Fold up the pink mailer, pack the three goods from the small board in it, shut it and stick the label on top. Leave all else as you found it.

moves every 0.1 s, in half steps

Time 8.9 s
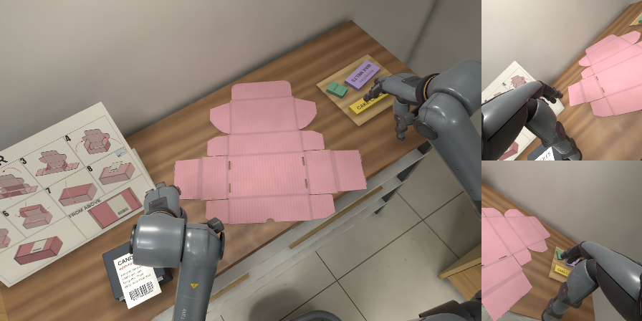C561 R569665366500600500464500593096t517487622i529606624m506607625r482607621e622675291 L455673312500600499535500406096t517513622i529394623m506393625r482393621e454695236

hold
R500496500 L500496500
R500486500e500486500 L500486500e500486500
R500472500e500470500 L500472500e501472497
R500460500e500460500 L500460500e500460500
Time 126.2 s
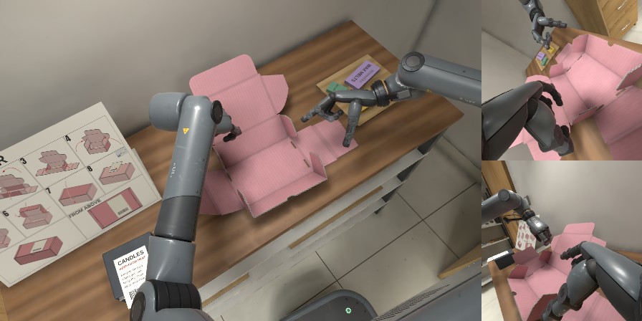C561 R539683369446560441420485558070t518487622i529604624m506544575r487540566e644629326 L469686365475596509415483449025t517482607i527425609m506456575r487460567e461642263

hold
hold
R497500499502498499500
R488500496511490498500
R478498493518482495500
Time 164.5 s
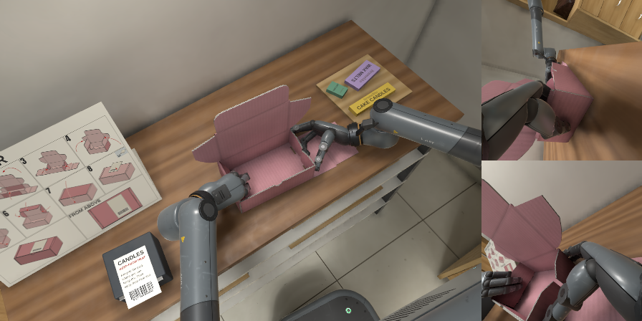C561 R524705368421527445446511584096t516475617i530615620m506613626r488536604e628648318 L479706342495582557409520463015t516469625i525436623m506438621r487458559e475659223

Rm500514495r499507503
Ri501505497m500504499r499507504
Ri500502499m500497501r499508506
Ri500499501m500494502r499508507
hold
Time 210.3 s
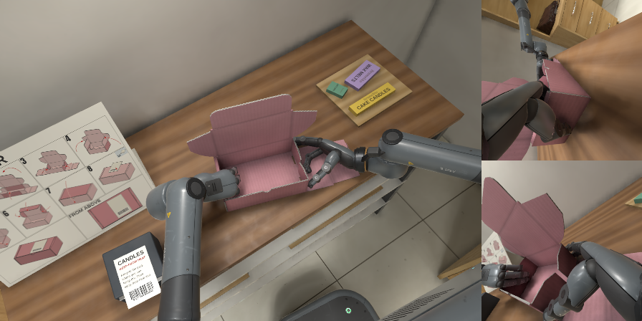C561 R525705355412527460462511592096t515489622i531628611m506626620r488538606e640648308 L475708345497584554402507483006t515474624i524450622m506452621r486450565e466655233

Lt503475493i500498500m500499500
Lt503478494m500499500
Lt503479495i500497501m500498501
L504526500t503480496
L503528498t503481496i500498501
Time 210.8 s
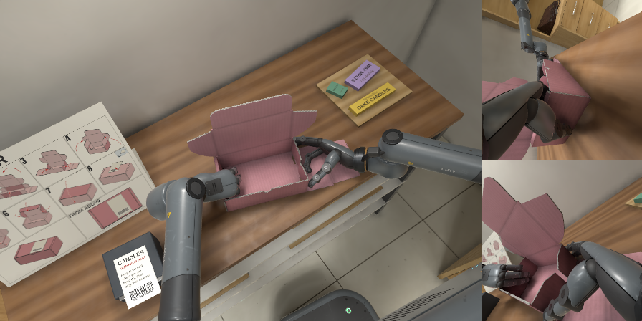C561 R525705355412527460462511592096t515490622i531627612m506626620r488538606e640648308 L475709346498584554402508484011t515476625i524447622m506449622r486451564e466655234

Li500498501
L502526499t503480496m500499500
Lr500503498
hold
Lt504480496
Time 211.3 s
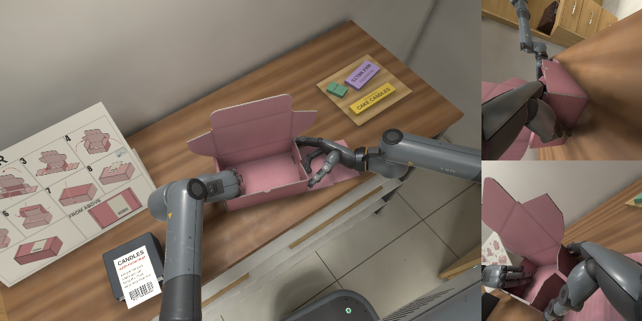C561 R525705355412527460462511592096t515491622i531627612m506626620r488538606e640648308 L475710346498584554402508484014t514477625i524445623m506448623r486451563e466655234

L499522498
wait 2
Rt498487495i500501500m500499500r500502501
Rt498485494i500499501r500503501 Lt504481496
Rt498484494i500499501r500504501
Rt499491496i500499500m500498500r500505502
Rt500497498i500501499m500497501r500506503
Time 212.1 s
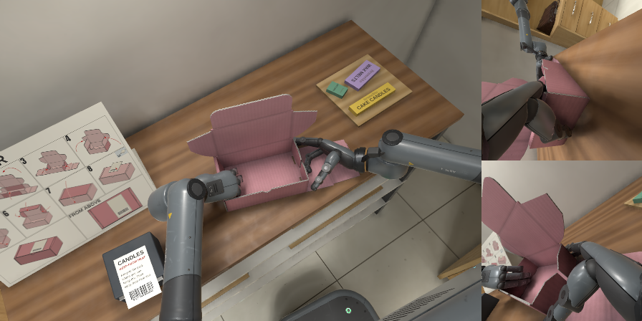C561 R525705355412527461463512592096t514480619i532628611m506627619r488539605e640648308 L475710346498584555402508484015t514477625i524445623m506447623r486451563e466655234

Rt499495497i500501499m500496502
Rt500497498i501504497m500495502r500505504
Ri500505496m500495503r500504504
Rr500503504
Ri500499500m500494504r500502504
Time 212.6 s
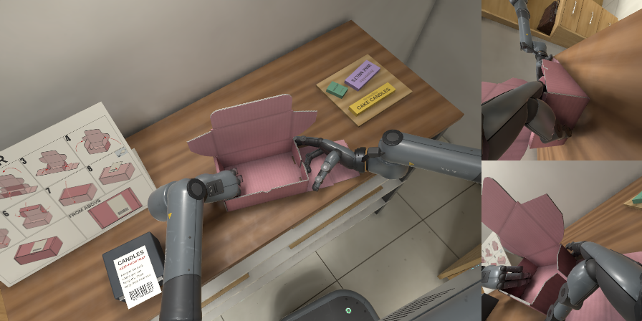C561 R525705355412527461463512592096t514475616i532632608m506626620r488540607e640648309 L475710346498584555402508484015t514477625i524445623m506447623r486451563e466655234

Ri500497502r500501502
Ri500497502r500501501
R498508501i500497502m500495502r500501499 Lt503485498r500502500
R498502501i500497502m500497500r500502498 Lt501495499r500501499
R497496499i500498502m500499499 Lt500501500m500499500r500500499
R491496497498504501500i500498502m500500498r500502499 Li500498500m500498500r500500499
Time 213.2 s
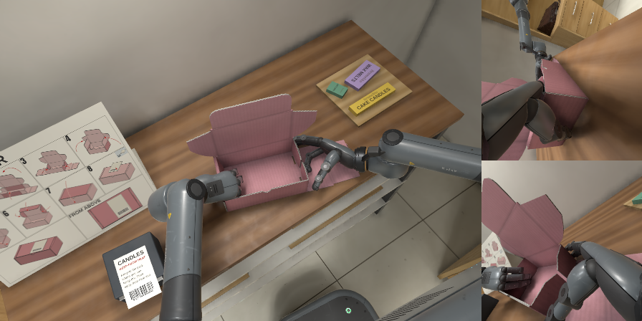C561 R525704355412527461463512592096t514476616i531627611m506625620r488540605e641647309 L476710345499584554402509484016t513479625i524446623m506447623r486451563e466655233

R482496495498508501500i500500501 Lt501500500r500501500
R478500493500510500500i500501500r500499500 Lr500501500
R477502491500510500500m500501501r500498501 Lt501498499i500496501m500499500
R483508492t500502502r500497501 Lt501497500i500494502
R489510498t501505503i500498501m500500501r500499501 L500512500t501496500
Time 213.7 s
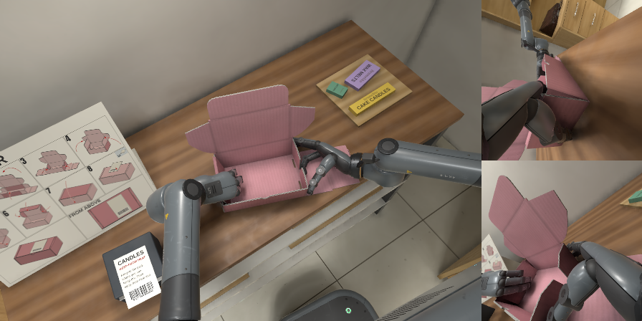C561 R521705354409527468470512595096t512472614i532629610m506626620r488539606e640647309 L475711345501584555402511484020t513482625i524447621m506445623r486452563e466655234

R493510500i499495504 L500504500t504487499i501490504m500497502r501508504
R494510502r500501499 L500494500t504483497i501494502m500500501r501507503
R494510502 L497486499493500500500t504479496i500499500m500502499r500504500
Rr500503500 L494482499487498499500t503480496r500500498
L494478499486496500500t503481497i500501500m500502499
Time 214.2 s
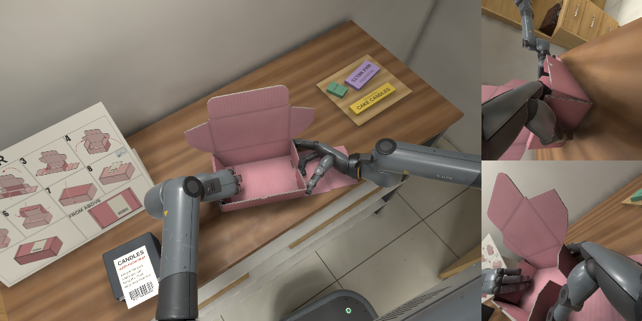C561 R520705354409527468470512595096t513472614i532628611m506626620r488538604e639648308 L474708345499586550402509483023t514483625i525442623m506445623r486455565e465654234

L496480498486496500500r500500497
R502510499 L496484498486496500500t503479496i500501500
L496488498489498498500r500500497
L496492498493498497500t503481497i500501500
hold
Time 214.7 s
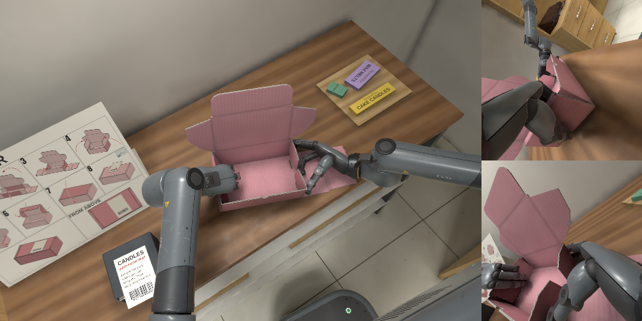C561 R520705354409526467470512595096t513473615i531627612m506626620r488539604e639648308 L474705344496591541402505480021t513481625i524443623m506445623r486453564e463652236

Lt504483497i500499500
hold
Rt500501501i499494504m500491503r500501502 Lt504485497i500498500m500499500r500503499
Rt501507504i499489507m500487505r500501503
Ri499490506m500487504 Lt503483497m500501500
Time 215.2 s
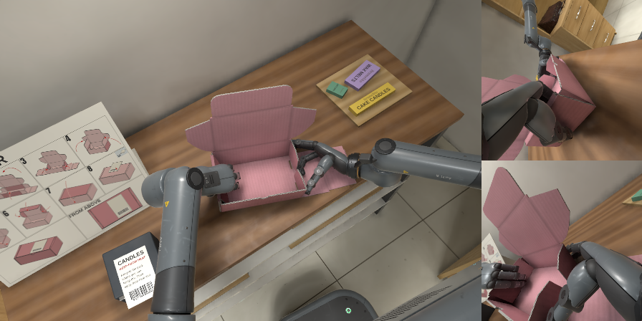C561 R520705354409527468470512595096t513474615i531623615m506617623r488538606e639648308 L473705344496591541402505480022t515481624i525441623m506444623r486453564e463652236

Rm500491502r500502503 Lt503480496i500502500m500503499
Rt502505502i500496502m500489502r500503503 Lt504474495i500505499m500505498
Rt502504502i500499501m500486503r500504502 Lr500501498
Rt501503502i500498502r500505502 Lt503476495i500502499m500502499
Lt503479495i500499500m500500499r500501497
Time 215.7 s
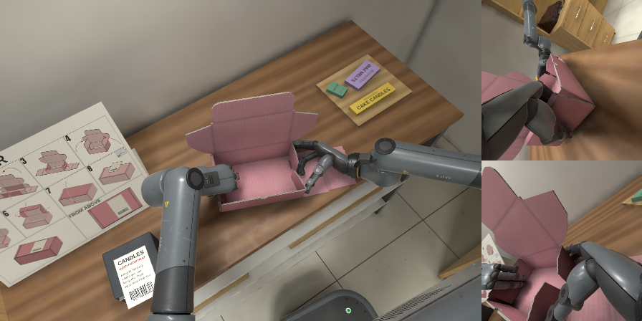C561 R520705355409527468470512595096t513475616i531620617m506613624r488538606e639648308 L473705344496591541402504480017t515480625i524445622m506446623r486452564e463652236

L500498500500500493500t503483497i500497501m500499500
Lt503485497i500497501m500498501
Li500497501r500502498
L501496502501498494500r500503498
L500498500
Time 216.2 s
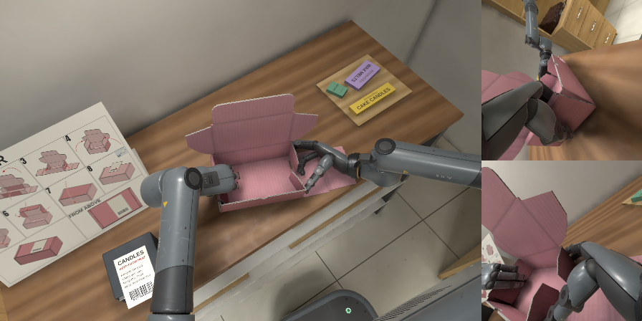C561 R520705354409527468470512595096t513477617i530619617m506613624r488538606e639648309 L473705344497591541402506480022t515481625i525441624m506444624r486453564e463652236

Lm500501499
Lt502482497i500501500
L500504500t502481496m500502499
L500510500t502480496i500502499r500501498
L500512500
Rt501502501i500497501r500502500 L503512501t502479496
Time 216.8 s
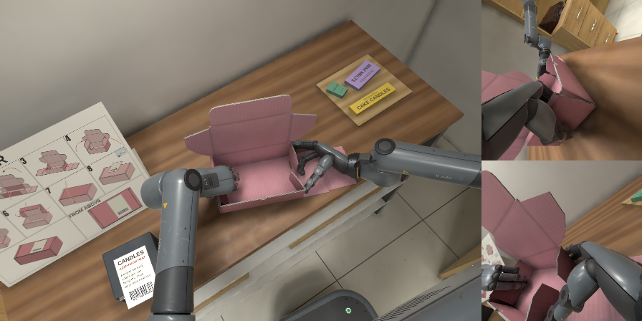C561 R520705354409527468470512595096t513477617i530618618m506613624r488538606e639648309 L473707344497591541402507479019t515480624i524443623m506445623r486453563e463653236

Rt501503501i500495502 L503510501t502479496i500501500m500502500
Rt501504502i500496502r500504502 L504506502t502479495m500502499
Ri500497502r500506504 L504504502
Rr499508506 Lt501482496
Rr499509507 Li500499500m500500501
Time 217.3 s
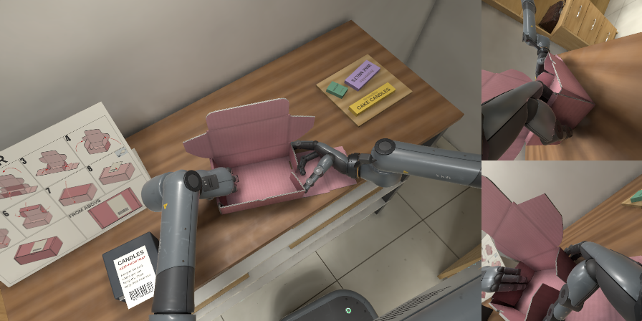C561 R520705354409527468471512595096t514479618i530615619m506612625r488538605e639648309 L473709344497591541402507479017t515478624i524444623m506446623r486453563e463653236

Lt501484497m500499501
Rt500497498i500499500m500499500r500501500
Rt499493496i500499500m500499500r500502500 Lt501485498i500499501
Rt499490494i500501500 Lt501486498i500499501
Rm500498501r500504502
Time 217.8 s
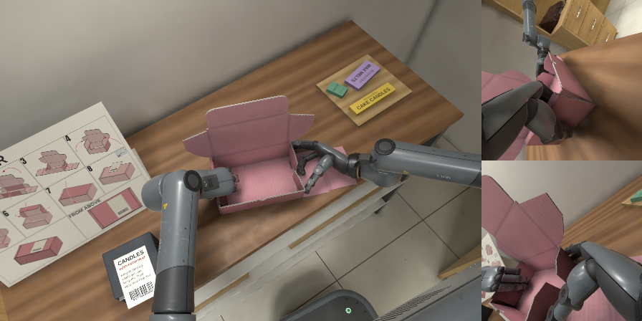C561 R520705354409527468471512595096t513473615i530616619m506613624r488538605e640648309 L473709344498591541402507479019t515479625i524442624m506445624r486453563e463653236

Ri500499501m500498501r500505503 Lt500488497i500498500m500499500r500502499
Rm500498501r499506504 Lt500489498m500498500r500503500
Ri499496502m500498500r499507505 Lt500490498i500498500
Rt500501500i499496502r499508506 Lt502487498m500501500r500503500
Lt502482497i500502500m500503499
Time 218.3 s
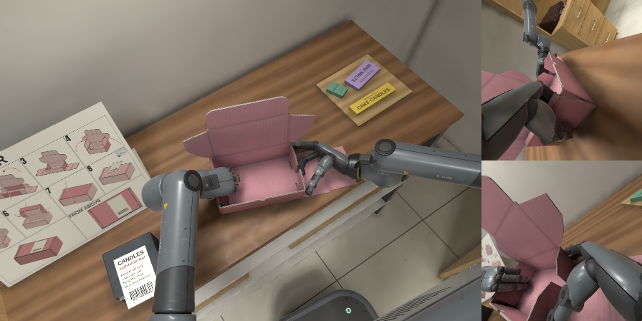C561 R520705354409527469471512595096t513469612i530617618m506614624r488539606e640648309 L473709344498591541402507479022t515480625i525440624m506443624r486455563e463653236

Rt500501501 Lt503477495i500505499m500505498r500501499
Rm500497501 Lr500500498
Rr500506504 L503500501t502479495i500502499m500502499
Lt502481496i500499500m500499500r500500498
Ri501507496m500508498r500505503 Lt502483497
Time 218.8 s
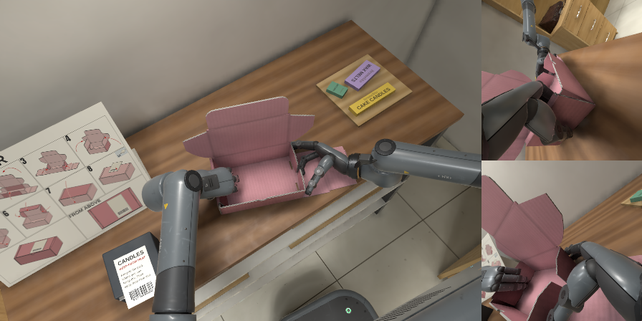C561 R520705354409527468471512595096t513471614i530617618m506614624r488539606e640647309 L473709344497591541402507479018t516479624i524444623m506446623r486454563e463653236

Ri501505497m500513495 Li500498501
Ri501505496m500513495r500504502 Li500499500
Ri501505496m500513493
Rm500511494r500503502
Ri501506495m500509495
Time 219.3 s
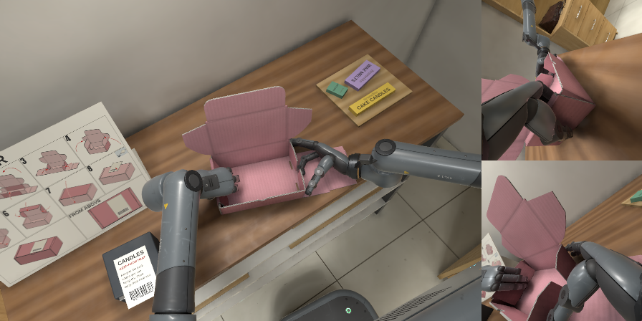C561 R520705354409527468470512595096t513471614i531627612m506633616r488540606e640648309 L473709344498591541402507479019t516480625i524443623m506445623r486454563e463653236

Ri501506494 Lt502481496m500501500
Ri501507494m500504498r500502502 Li500501500
Ri501509492m500504498
Rm500504498
hold
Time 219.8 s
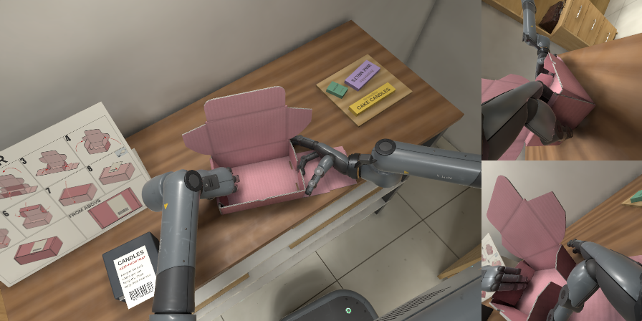C561 R520705354409527468470512595096t513471614i533638602m506642612r488539606e640648309 L473709344498591541402507479019t516479624i524443623m506445623r486454563e463653236

Lt502482496
Ri500501499 Li500499500
Lt502483497
R499502498
R501496497 Lt502482496
R504494488498504501500r500502502 Lt502481496i500501500
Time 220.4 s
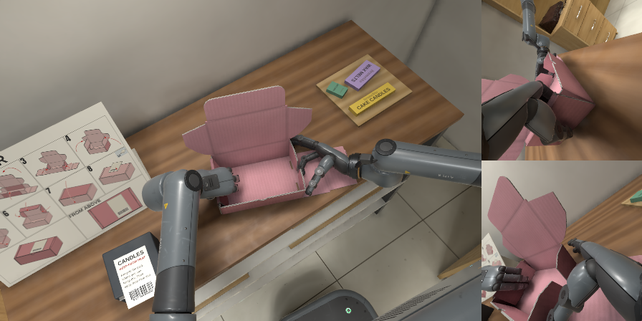C561 R521704354409527469471512595096t513471614i533640600m506643611r488541607e640647310 L473709344498591541402507479019t516479624i524443623m506445623r486454563e463653236

R506496477498508501500r500501501
R498498478498506501500r500499499 Lt502480496m500502500
R485500488r500497497 Lt502481496
R478500495r500496495 Lm500501499
R479502497t500499499r500496496 Lt501483496
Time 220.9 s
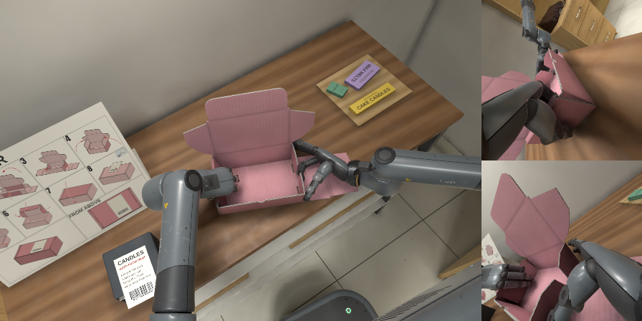C561 R519704350408527471474513596096t512469612i533640600m506643611r488537603e641646310 L473709344497591541402506479018t516479624i524444623m506446623r486453563e463653236

R484506498r500498498 Lt501484497i500499500m500499500
R492510498r500501502
R494510499t502503503r500505506 L503498498501504497500t502481496
R496508500t502506504r499508507 L498498497501508497500t503480496m500501500
Rt502507505r499509507 L493498497501506497500i500501500
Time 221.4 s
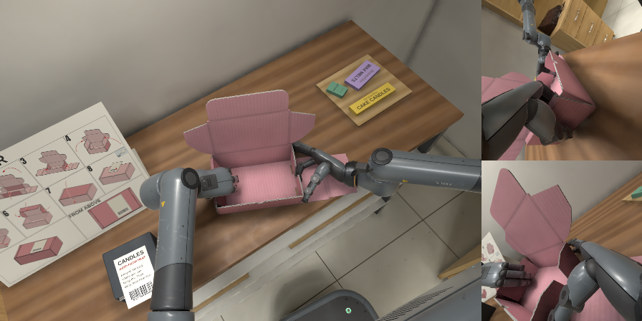C561 R518705350408527470473512595096t511469612i533640600m506643611r488538606e639647310 L472708344499591541402507483020t515480624i524443623m506445624r486454562e463652237

L490500499
L492500498
L493498497t502481496
Lt502483497i500499501
Lt502484497
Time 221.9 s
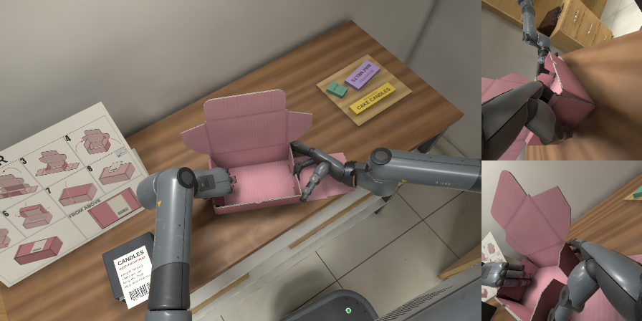C561 R517705349408527470472512595096t511472614i533640600m506643611r488542609e639648310 L471708343499591541402507483019t515479624i524443624m506445624r486453563e462652238

R500510504500506500500 Li500499500m500500499
Lt502486498i500499500m500499500
Lt502487498i500498500r500502499
Lt502486497i500499500
Rt502508505i499495505m500489507r500496495 Lt502485497m500501500
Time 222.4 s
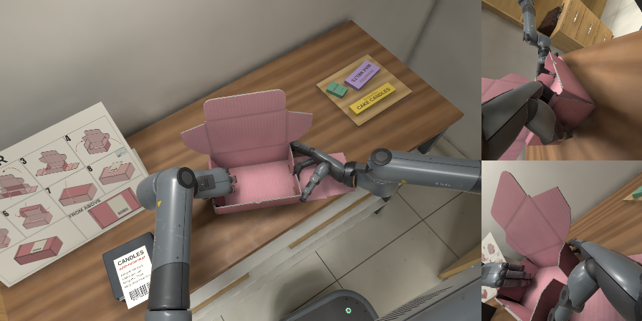C561 R517705350408527470473512595096t511472614i533639600m506642611r488542609e639648309 L471708343499591541402507483021t515480625i525441624m506443624r486454563e462652238

Rt503509505i500496504m500488508r500494494 Lt502484497i500501500m500502500
Ri499496505m500488508r500493493 Lt502481496i500502499m500503499
Ri499496504m500487507r500495495 Lr500501498
Ri499496504m500489505r500498498
R497508499i499494505r500502503
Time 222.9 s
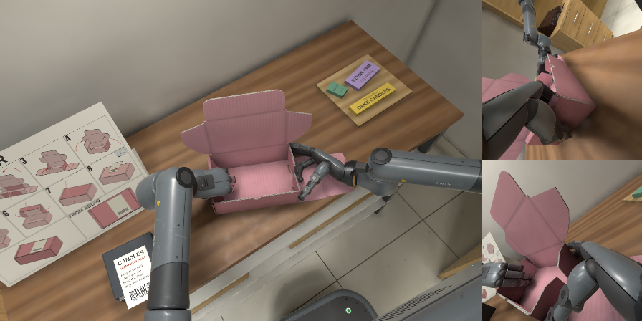C561 R517705350408527470473512595096t514476617i532632608m506622623r488535602e639648309 L471708344499591541402507483019t515479624i524443623m506445624r486454563e462652238

Ri499494505m500495501r500506506 Lt503481496r500501498
hold
Ri499495504m500495501r500504503
Ri500494504m500493502r500506504
Ri499493505m500492502r499508505
Ri499493505
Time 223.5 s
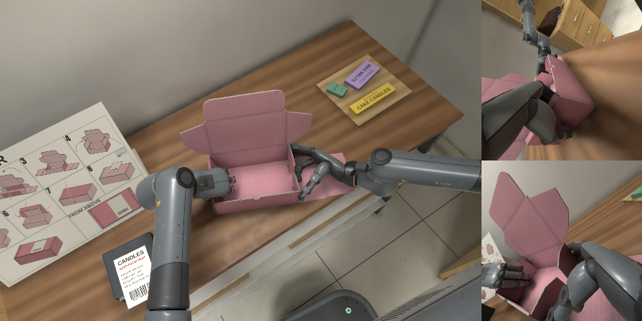C561 R518705350408527471473512596096t513476617i532628611m506619623r488538605e639648309 L470708343499591541402507483019t515479624i524443623m506445624r486453563e462652238

Rr499508505
Rt500496498i501505496m500512494r499508505 Lt503480496
Rt500495497m500513494r499509505
Ri501504496m500513494
Rt500498499i500504496m500511493
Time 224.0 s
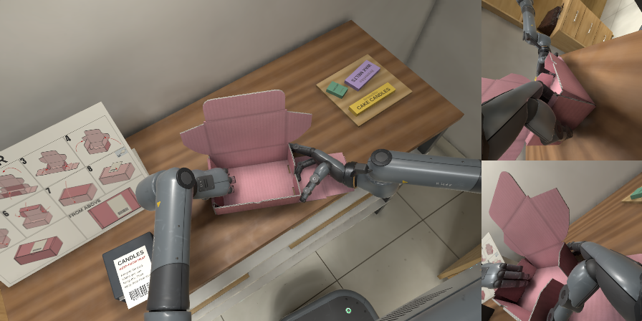C561 R517705350408528472474512596096t512471614i532633607m506633617r488540606e639647310 L471708343499591541402506483019t516479624i524443623m506445624r486453563e462652237

Ri500504496m500508495r500505504 L500502500500500496500
Rm500505497 Lt503481496
Rt501501500i501504495m500502499r500503504
hold
hold
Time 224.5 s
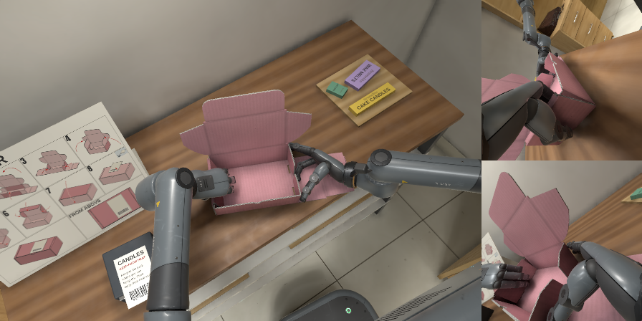C561 R517705350408528472474512596096t512471613i532635605m506640613r488539607e639647310 L470708343500591541402507484019t516479624i524443623m506445624r486453563e462652238

Rt501500501i501504496m500502499r500500498
hold
Ri500504496m500502499r500501498
Rt501500500i500504496m500502499r500502500
R498506501r500502502 Lt503477495i500502500m500503499r500501499
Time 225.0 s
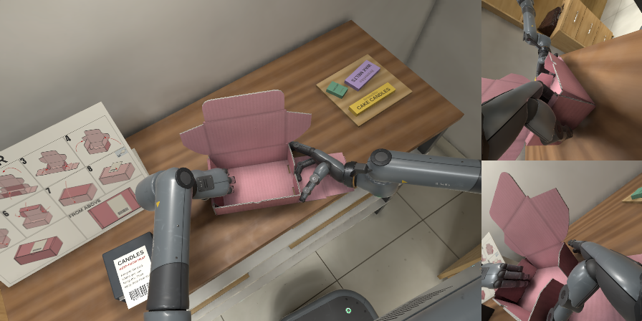C561 R517705350408528472474511596096t513471614i533640600m506643611r488539604e639648310 L470709343500591541402507484019t516479624i524443623m506445624r486453563e462652238

R498500501r500503504 Lt504467490i499507498m500508496r500502499
R498494501 Lt505461487i499509497m500510495r500501499
R498494501r500500502 Lt505462486
R498496501 Lt505463486m500506497
R502498503r500499500 L507496500500496496500m500505497
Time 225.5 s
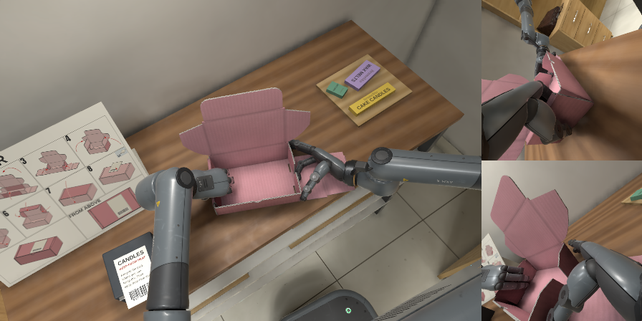C561 R518704350408527472474512596096t513470613i533641599m506643611r488539607e640646311 L470709343499591541402506483010t516475624i524449621m506449622r486452563e462652237

R507500507t501501501r500499499 L510496501500492496500
R512500511501498502500r500500499 L513498501501488494500t504465487
R517502515r500501498 L514498500501484494500
R520502520502500499500 L514498500501482494500
R520502523502498499500t500501500r500501501 L513498501501482494500
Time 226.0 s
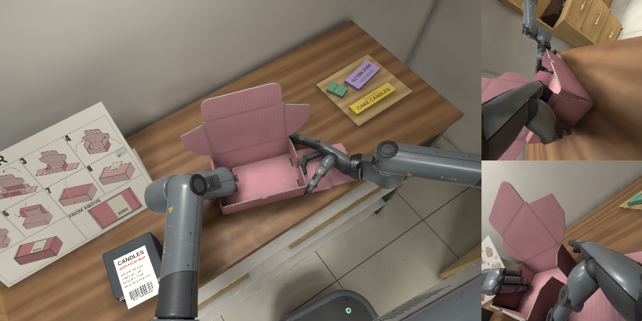C561 R522703355409528470472511596096t514472614i533641599m506643611r488539605e641647309 L473709343494591540404506471009t516475624i524449621m506449622r486452563e464654234

R515502526503494501500t500501500r500501503 L513498501501482494500
R509504528502490499500r500500503e489504505 L513498501501482494500
R506504527500488500500t500499500r500499502e488498518 L511498502501484494500
R505502526500490500500t500499500r500498500e485500514 L508498502501486494500
R504504514500494500500r500498498
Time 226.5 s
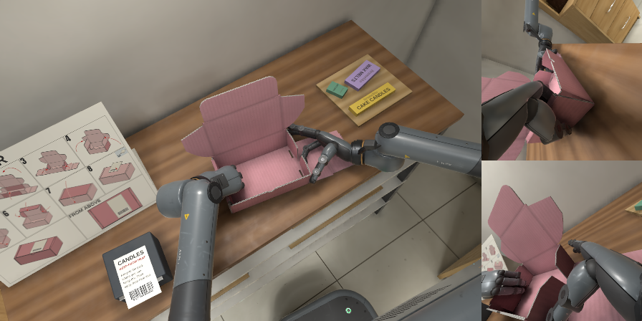C561 R523703361411527463464510593096t514472615i533641599m506643611r488539608e639647311 L476709344488591539409506459009t516474624i524449621m506449622r486452563e468656231

Rr500499497
Rr500500497 L500498500
Rr500502498
hold
R510504501499504498500r500502500
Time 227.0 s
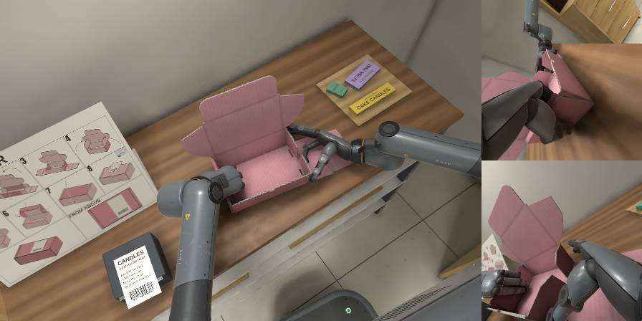C561 R523703361411527462464509593096t514472615i533641599m506643611r488540604e638648311 L476709344488591539409506459009t516474624i524449621m506449622r486452563e468656231

R514504500499506498500r500501502
R513506494r500500503
R508506490r500497501
R492504488500502500500r500496500
R478504488500504500500r500495498 Lm500505498
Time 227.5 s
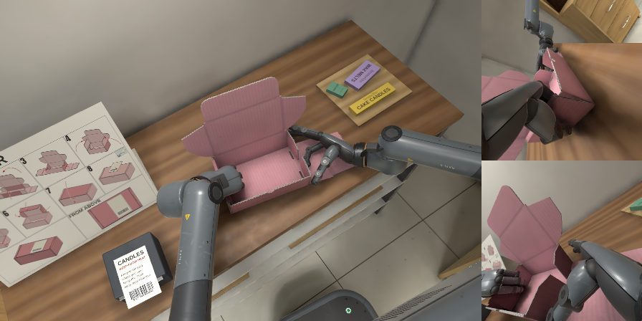C561 R524704359410528465467510594096t514472615i533641599m506643611r488537606e640647309 L476709344488591539409505459009t515475624i524450621m506449622r486452563e468656231

R470502486500504500500
R470502486500504500500r500500499
R480506491t501500500r500505500
R490510495t501501501r499506501
R494508499r499506502 Li500502499
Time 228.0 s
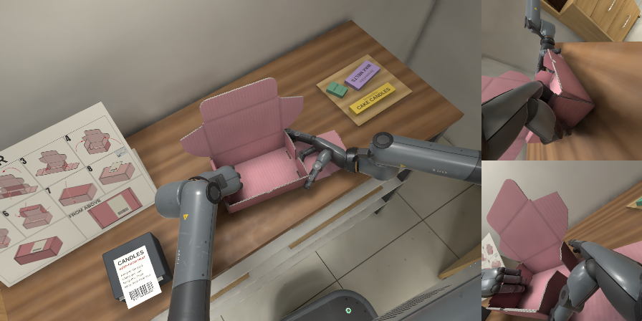C561 R520705358410528467468509594096t512472615i533641599m506643611r488538603e638648310 L475709344488591539409505459009t515476624i524450621m506450622r486452563e468656231

R494506499r499508504
R494506499r499508506 Lm500504498
Rr500506506
hold
hold
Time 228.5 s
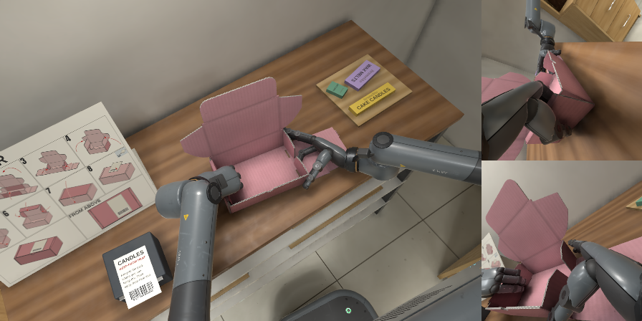C561 R520705358410529467468509594096t512474616i533641599m506643611r488542607e637648310 L475709344488591539409505459010t515476624i524450621m506450622r486452563e468656231

hold
R493506500
R491506504
R492508503
R493510500t502498499r500494497 Lm500503498
Rt502499500r501493496
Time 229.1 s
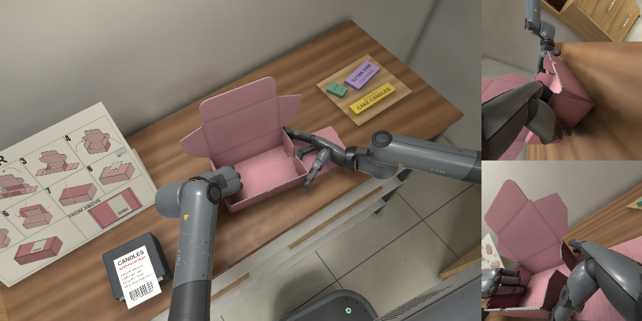C561 R519705359410529467468509594096t511473615i533641599m506643611r488541607e636649310 L475709344488591539409505459010t515476624i524450621m506450622r486452563e468656231

Rr501493496
R495510496r500493495 Lt506464486
R495510496498504501500r500496497
Rr500500499
hold
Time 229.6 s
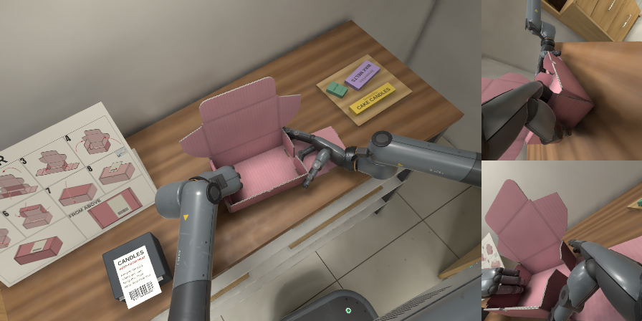C561 R519705359410528467468508594096t512474615i533641599m506643611r488535603e636650309 L475709344488591539409505459010t515476624i524450621m506450622r486452563e468656231

Rt502503502i500498502m500494504r500506504
Rt502509504i499490509m500488509r499508506
R494508499i499492508m500488508r499509506
Ri499491508m500487507r499509506
Ri499490508m500487507r499509506
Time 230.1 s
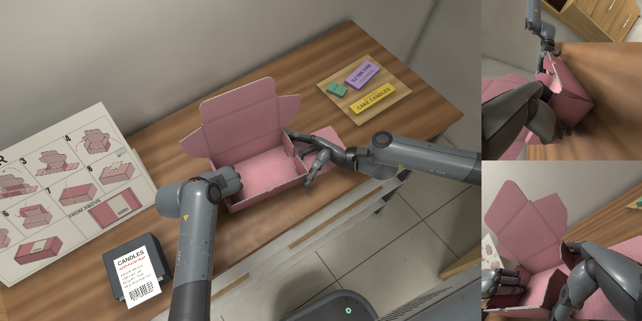C561 R519705359410528467468508595096t511472614i532634606m506635617r488538605e636649309 L475709344488591539409505458010t515476624i524450621m506450622r486452563e468656231

Rt503510506i499489508m500487507r499509506
Ri499489508m500487507r499509506
Ri499491507
hold
hold
Lt507464486i501493501m500493500
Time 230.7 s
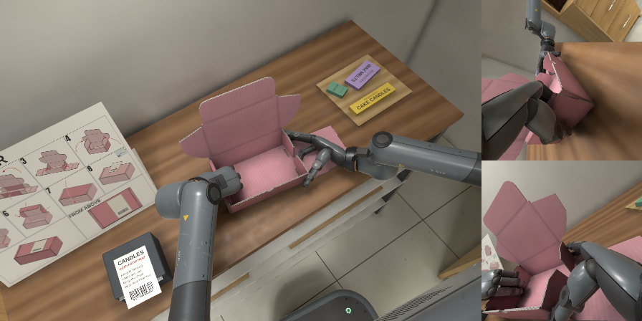C561 R519705359410528468469508595096t511475616i532633607m506633618r488539607e636649309 L475709344488591539409505458010t515476624i524449621m506450622r486452563e468656231

Li501494500
Li501494500m500494500
Rr500500499 Li501492501m500492501
Rr500499498 Li501490502m500493502
Rt502506503 Lt506464486i501493502
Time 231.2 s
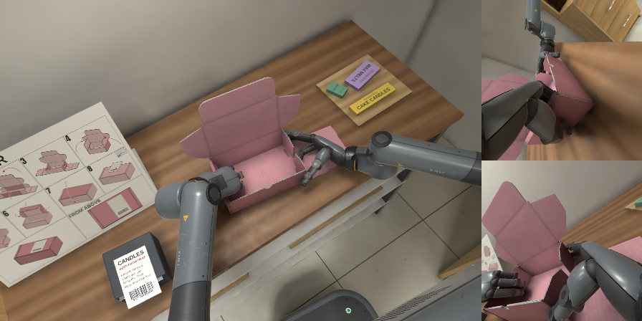C561 R519705360409528469470508595096t512477617i532631609m506631619r488537604e636649309 L475709344488591539409505459022t516476624i525436623m506437623r486452563e468656231

Rt502507503r500501500
Ri500492506m500490505r500503502
Rt502508504m500489505r500505504
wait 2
Rt501504502i499496503m500495503r500501501
Rt502507503i501505495m500512492r500502501
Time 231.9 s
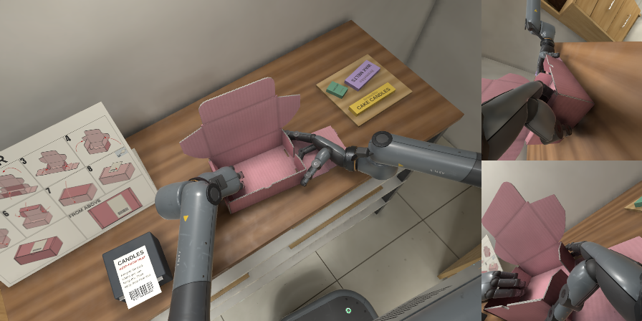C561 R519705360409528469470508595096t512477617i532631609m506631619r488538605e636650309 L475709344488591539409505459024t516476624i525434623m506436624r486452563e468656231

Rt502510504i500505496r500504502
Rt502510505m500512491r500505503
Ri500504496m500508494
Rt502508504i501505495m500504497r500503503
Rr500501502
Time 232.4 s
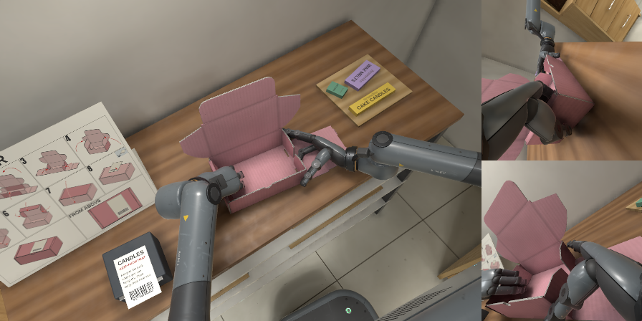C561 R519705359410529467468508595096t513480619i533637603m506647608r488540606e636649309 L475709344487591539409505459024t516476624i525434623m506436624r486452563e468656231

hold
hold
hold
R494502506496492500500
R494496513493482500500
R488498510491476501500m500499501r500499499
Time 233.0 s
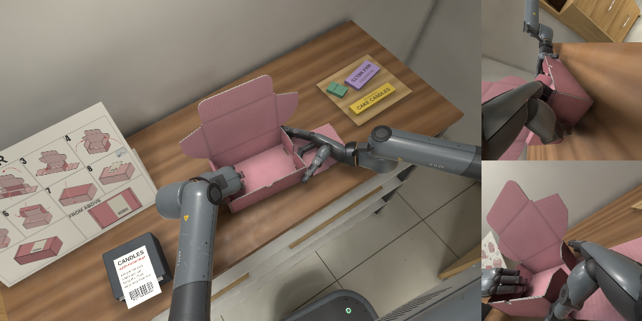C561 R519704360413529461462510592096t513482619i533640601m506646609r488541607e635648313 L475709344488591539409505459023t517475624i525434623m506436624r486452563e468656231

R483504499489476502500r500497497
R485508491494486502500r500496496
R489510486i500497504
R490512485i499494507r500499500
R491512487i499491509r500500502
